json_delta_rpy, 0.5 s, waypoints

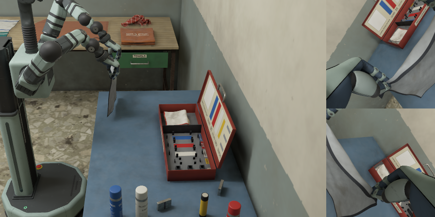R 469 -103 256, -1 1 -100, 99 17 -1, 0, tips 13 33 105, 17 40 105, 3 43 106, -11 38 102. L 470 91 257, 1 -1 -100, -98 18 -1, 0, tips 13 -30 105, 18 -42 105, 3 -40 105, -11 -39 103. Base. Camera 586 -1876 1132, 7 85 -52, 100 -6 3

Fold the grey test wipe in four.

{"right": {"position": {"x": -0.1, "y": 0.0, "z": 0.1}, "rotation": {"roll": 0.1, "pitch": 0.0, "yaw": 0.0}, "thumb": {"thumb_x": 3.1, "thumb_y": 28.7, "thumb_z": -13.6}, "index": {"index_x": -1.6, "index_y": -15.1, "index_z": -7.0}, "middle": {"middle_x": 1.1, "middle_y": -9.2, "middle_z": -4.8}, "ring": {"ring_x": 0.0, "ring_y": -0.1, "ring_z": 0.0}}, "left": {"position": {"x": -0.1, "y": 0.0, "z": 0.0}, "rotation": {"roll": 0.1, "pitch": 0.0, "yaw": 0.0}, "thumb": {"thumb_x": 2.9, "thumb_y": -24.9, "thumb_z": -11.0}, "index": {"index_x": -1.6, "index_y": 14.7, "index_z": -6.9}, "middle": {"middle_x": 0.7, "middle_y": 6.3, "middle_z": -3.6}, "ring": {"ring_x": 0.2, "ring_y": 0.6, "ring_z": -0.3}}, "base": {"forward": -0.1, "left": 74.8, "turn_left": 0.0}}
